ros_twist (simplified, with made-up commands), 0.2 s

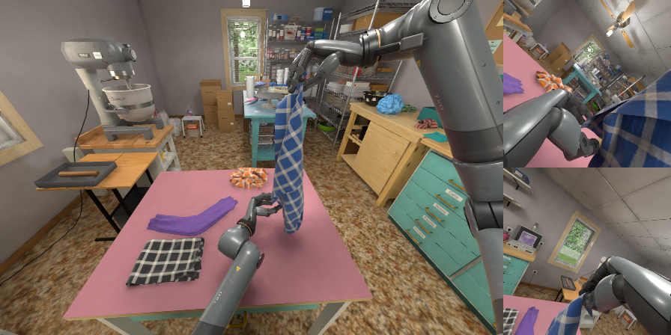R 565 -103 659, 6 58 -81, 38 74 56, 0, tips 14 42 123, 24 51 125, 6 55 126, -13 47 121. L 590 -87 255, 36 -93 -7, -93 -36 2, 36, tips 17 -20 123, 26 -73 125, 6 -73 124, -15 -73 121. Base. Head 0 34. Camera 139 0 729, 82 0 -57, 0 -100 0

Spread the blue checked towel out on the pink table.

right_twist: {linear: {x: 0.000, y: 0.000, z: 0.000}, angular: {x: 0.00, y: 0.00, z: 0.00}}
right_gripper: {position: 0.000}
right_thumb: {thumb_x: 0.000, thumb_y: 0.000, thumb_z: 0.000}
right_index: {index_x: 0.000, index_y: 0.000, index_z: 0.000}
right_middle: {middle_x: 0.000, middle_y: 0.000, middle_z: 0.000}
right_ring: {ring_x: 0.000, ring_y: 0.000, ring_z: 0.000}
left_twist: {linear: {x: 0.000, y: 0.000, z: 0.000}, angular: {x: 0.00, y: 0.00, z: 0.00}}
left_gripper: {position: 0.036}
left_thumb: {thumb_x: 0.000, thumb_y: 0.000, thumb_z: 0.000}
left_index: {index_x: 0.000, index_y: 0.000, index_z: 0.000}
left_middle: {middle_x: 0.000, middle_y: 0.000, middle_z: 0.000}
left_ring: {ring_x: 0.000, ring_y: 0.000, ring_z: 0.000}
cmd_vel: {linear: {x: 0.000, y: 0.000}, angular: {z: 0.00}}
head: {pan: 0.00, tilt: 0.00}
